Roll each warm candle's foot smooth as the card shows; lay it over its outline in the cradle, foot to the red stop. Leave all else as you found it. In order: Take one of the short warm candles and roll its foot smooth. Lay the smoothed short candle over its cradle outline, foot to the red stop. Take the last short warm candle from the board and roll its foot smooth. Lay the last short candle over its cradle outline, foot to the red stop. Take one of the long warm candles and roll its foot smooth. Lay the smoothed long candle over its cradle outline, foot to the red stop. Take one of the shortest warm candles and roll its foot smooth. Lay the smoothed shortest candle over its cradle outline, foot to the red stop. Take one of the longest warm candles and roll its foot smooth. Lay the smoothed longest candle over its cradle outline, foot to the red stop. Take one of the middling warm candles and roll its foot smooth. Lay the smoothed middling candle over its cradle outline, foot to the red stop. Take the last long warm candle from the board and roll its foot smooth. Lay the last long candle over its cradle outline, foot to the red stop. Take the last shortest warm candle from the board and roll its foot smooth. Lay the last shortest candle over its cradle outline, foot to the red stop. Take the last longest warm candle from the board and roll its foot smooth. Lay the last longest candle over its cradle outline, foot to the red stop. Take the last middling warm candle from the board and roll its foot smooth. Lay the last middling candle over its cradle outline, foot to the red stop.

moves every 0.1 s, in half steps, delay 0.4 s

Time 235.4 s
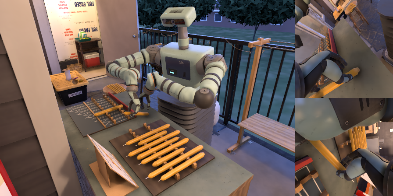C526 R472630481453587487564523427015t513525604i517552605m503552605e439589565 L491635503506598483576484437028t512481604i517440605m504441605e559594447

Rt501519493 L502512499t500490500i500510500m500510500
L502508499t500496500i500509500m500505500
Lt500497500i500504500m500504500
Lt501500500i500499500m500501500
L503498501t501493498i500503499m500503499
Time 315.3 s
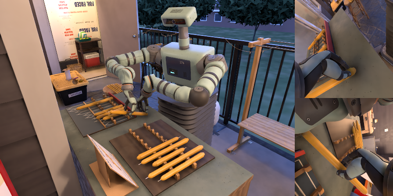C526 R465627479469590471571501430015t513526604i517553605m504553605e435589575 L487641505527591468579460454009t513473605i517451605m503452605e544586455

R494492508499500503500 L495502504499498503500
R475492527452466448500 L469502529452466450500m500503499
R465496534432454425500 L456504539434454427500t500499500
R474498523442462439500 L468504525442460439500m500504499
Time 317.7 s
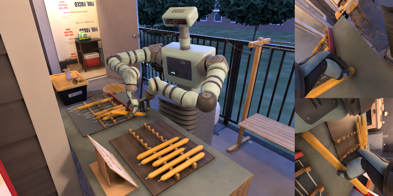C526 R466627478463590477568510428015t512526604i517553605m504553605e436588574 L488641504520594472579468448009t513472605i517451605m504451605e545587455

L501490510t500499500
R486498515 L489494518t501502500
hold
R503498501
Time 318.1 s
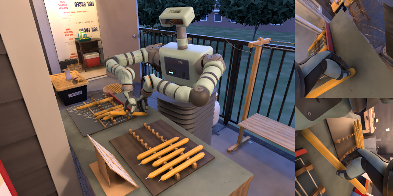C526 R469627476451586490561526425015t512526604i517553605m504553605e440579561 L491639502507598482578483440004t512468604i517451605m504451605e559595448

hold
hold
hold
R503496501 L503498501
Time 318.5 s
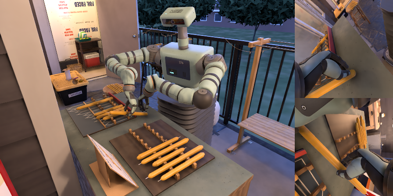C526 R467627478451587491560526425015t512526604i517553605m504553605e440579562 L490639505507598483578484439006t513470604i517451605m504451605e559595448

R504498501 L504498499
R504498499
hold
hold
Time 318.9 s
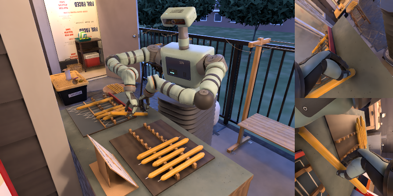C526 R468627477451587491560527425015t512526604i517553605m504553605e440579561 L491639504507598483578484439006t513470604i517451605m504451605e559595448

hold
R506498498516512518500 L510498492516514518500
R509498495533522536500 L517502482531526536500
R513498489536524539500 L519508475534526541500e604580498
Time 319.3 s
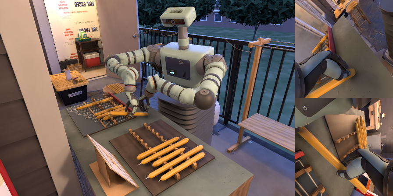C526 R468627477451587491560527425015t512526604i517553605m504553605e440579561 L491639503507598483578484439006t513470604i517451605m504451605e560595447

R512496492526520529500 L512510479527518531500e572562508
R499492504489494491500 L494506500489492491500e475490502
R485488518449466452500 L475500521450464451500
R473492528431452430500 L462502531433452429500m500503499
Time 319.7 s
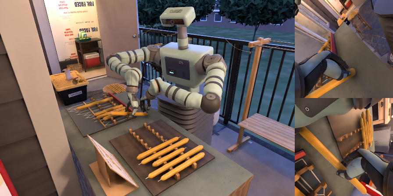C526 R468628477437577510546547425015t512526604i517553605m504553605e449571548 L492639502489599498570507429006t513470604i517451605m504451605e576607446

R474498525434454431500 L467506528435454431500t500497499i500501499m500502499
R494498506480488483500t503520493i501488496m499494497 L496498506482488483500t500492498i500504499m500502499
R515496487537528543500 L524490484539528544500
R535496472565546569500 L545494464567546571500
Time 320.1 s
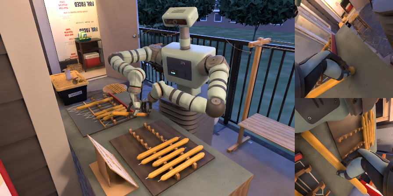C526 R468627477458589482566516426015t512526605i517553605m504553605e438582566 L490641502514596476579474444009t513472604i517451605m504450605e554593450

R532498475565546571500 L543500463565546571500e681630481
R508492498521516525500i499490496m500495498 L511502488521514525500
R485488519466478465500 L478502518466474467500
R469494533436456432500 L458504539438456432500
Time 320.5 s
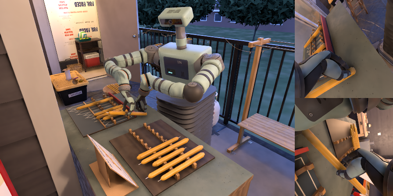C526 R467628477451586491560526425015t512526605i519553605m503553605e443576556 L490640503505598483577485438004t514468604i517455604m504450605e567601446

R467498529430452428500 L459508534432452425500
R488496508470480472500 L488502508470480472500
R515496487528520533500 L522492482530520534500
R537496471563542566500 L544492467564544568500
